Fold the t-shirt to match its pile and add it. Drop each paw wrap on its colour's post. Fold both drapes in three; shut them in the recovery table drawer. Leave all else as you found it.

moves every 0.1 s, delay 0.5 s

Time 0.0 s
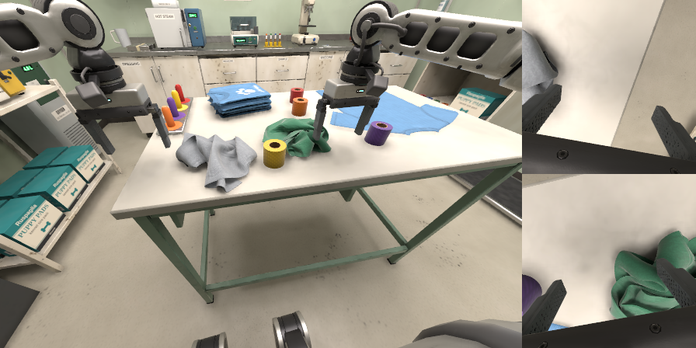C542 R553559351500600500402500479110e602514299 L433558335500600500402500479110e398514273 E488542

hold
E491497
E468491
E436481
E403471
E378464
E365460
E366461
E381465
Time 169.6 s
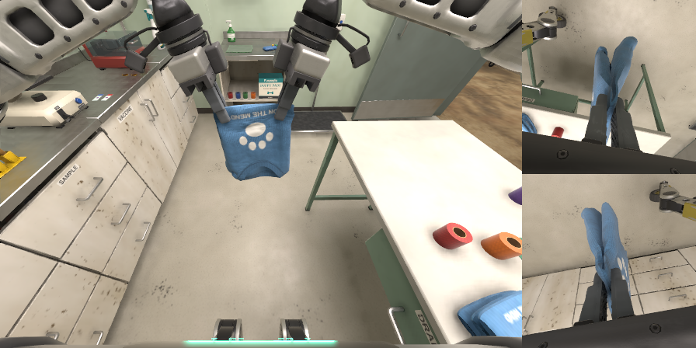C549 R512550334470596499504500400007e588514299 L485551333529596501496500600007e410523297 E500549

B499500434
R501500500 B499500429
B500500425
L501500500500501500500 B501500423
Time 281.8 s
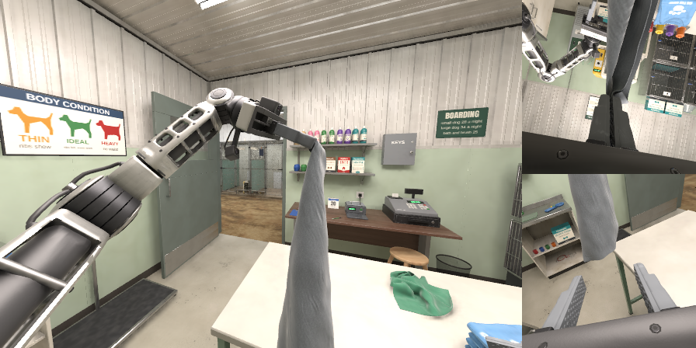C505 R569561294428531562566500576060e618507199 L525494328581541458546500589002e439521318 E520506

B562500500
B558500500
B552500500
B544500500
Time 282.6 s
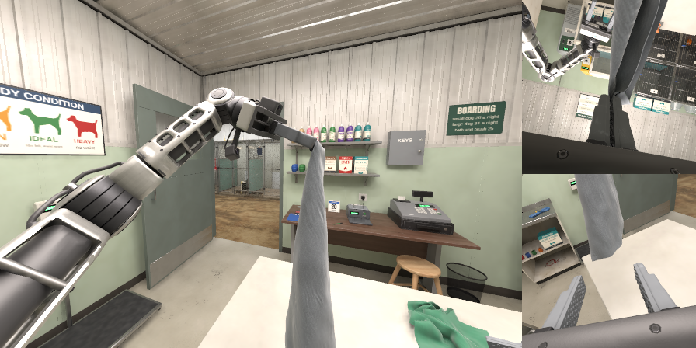C506 R569561294428531562565500576060e617507198 L525495328581541458546500589002e439521317 E520506

hold
hold
hold
hold
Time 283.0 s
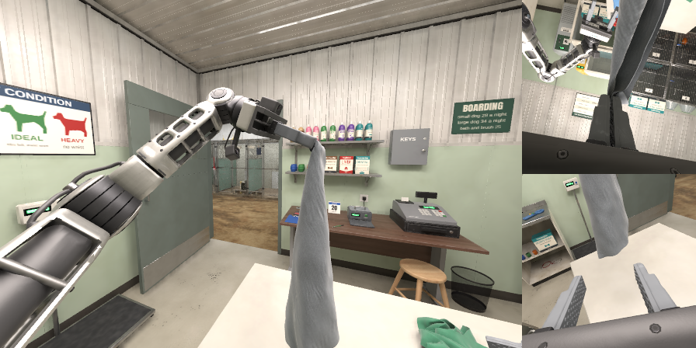C506 R569561294428531562565500576060e617507198 L525495328581540458546500589002e439521317 E520506

hold
E500501
E492516
E476545
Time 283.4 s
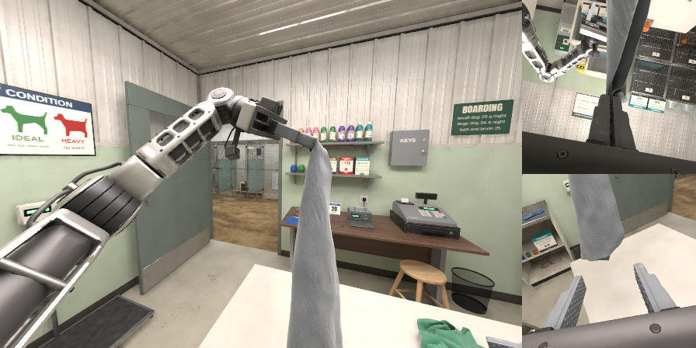C505 R569561294428531562565500576060e617507198 L525495328581541458546500589002e439521318 E520506

E457579
E444605
E439613
E445601
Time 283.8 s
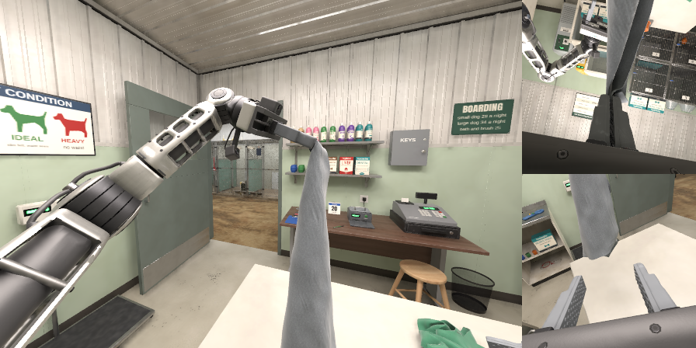C506 R569561294428531562565500576060e617507198 L525495328581541458546500589002e439521317 E520506

E461571
hold
hold
hold
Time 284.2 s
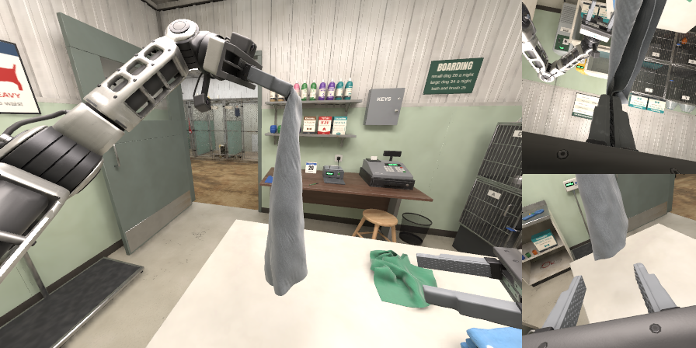C521 R559555302420531551554500584060e620501214 L511488330586541470533500595002e427514307 E512521

hold
hold
hold
hold
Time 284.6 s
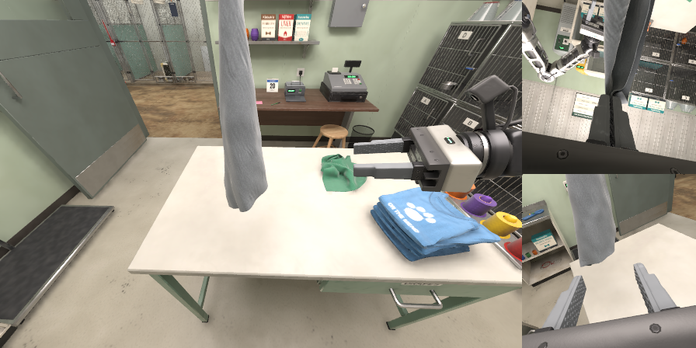C542 R543547314412531536538500593060e620493239 L491481332590541487514500599002e413507294 E500542

hold
hold
hold
hold
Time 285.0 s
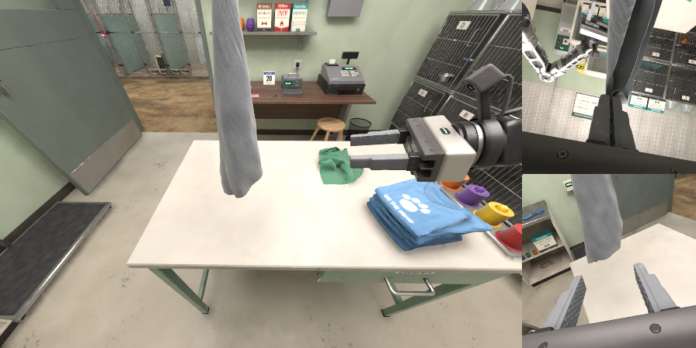C543 R543546314412531535537500593060e620492240 L490480332591541488514500599002e412506293 E500543

hold
hold
hold
hold
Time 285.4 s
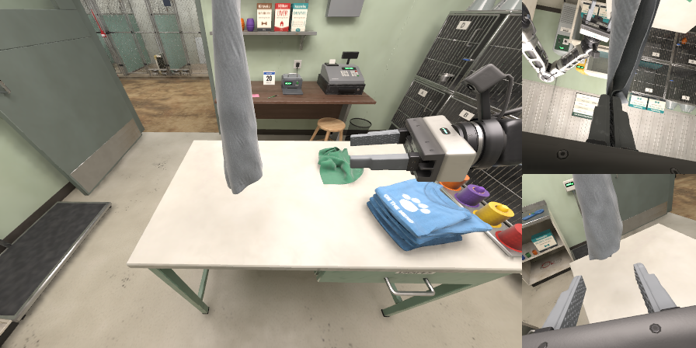C543 R543546314412531535537500593060e620492240 L490480332591541488514500599002e412506293 E500543

hold
hold
hold
hold
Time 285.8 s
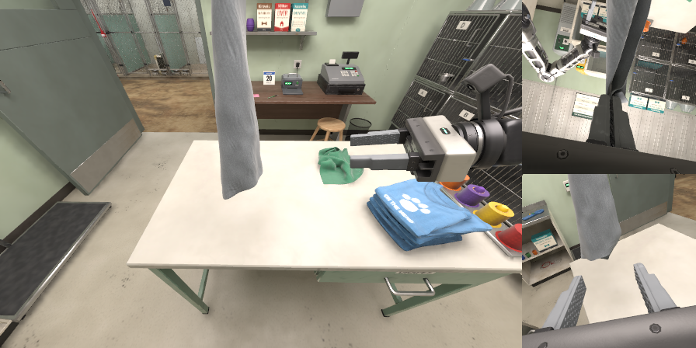C543 R543546314412531535537500593060e620492240 L490480332591541488514500599002e412506293 E500543

hold
hold
hold
hold
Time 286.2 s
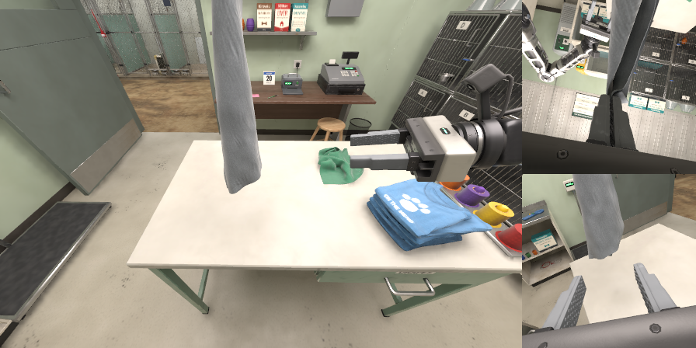C543 R543546314412531535537500593060e620492240 L490480332591541488514500599002e412506293 E500543

hold
hold
hold
hold
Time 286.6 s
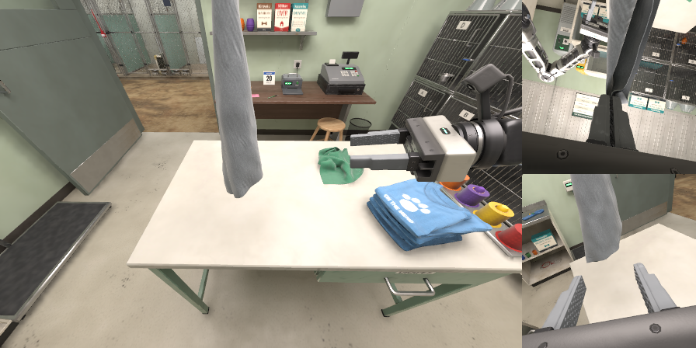C543 R543546314412531535537500593060e620492240 L490480332591541488514500599002e412506293 E500543

hold
hold
hold
hold
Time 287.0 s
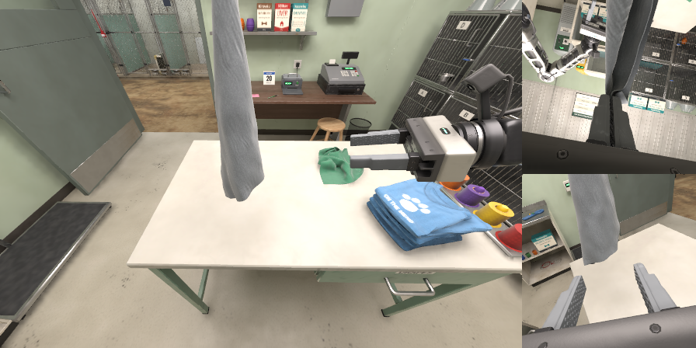C543 R543546314412531535537500593060e620492240 L490480332591541488514500599002e412506293 E500543

hold
hold
hold
hold
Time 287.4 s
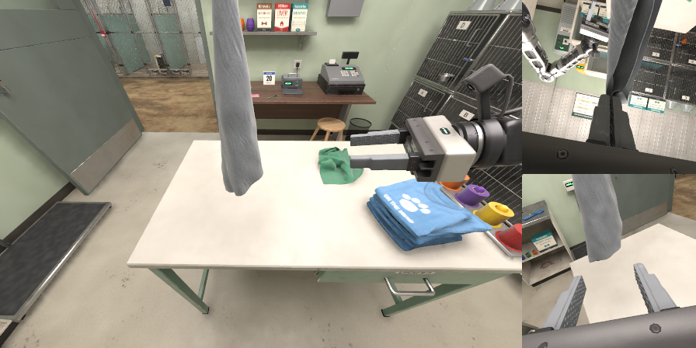C543 R543546314412531535537500593060e620492240 L490480332591541488514500599002e412506293 E500543

hold
hold
hold
hold
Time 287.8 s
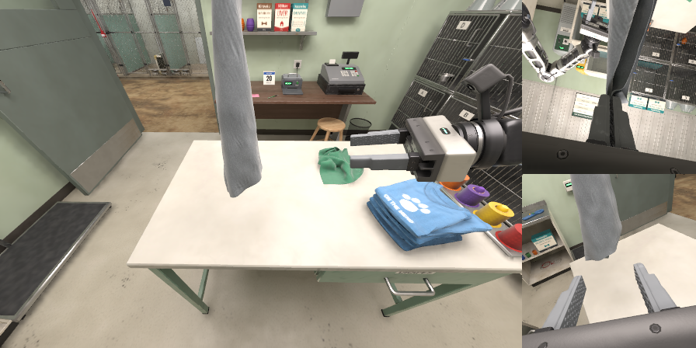C543 R543546314412531535537500593060e620492240 L490480332591541488514500599002e412506293 E500543

hold
hold
hold
hold
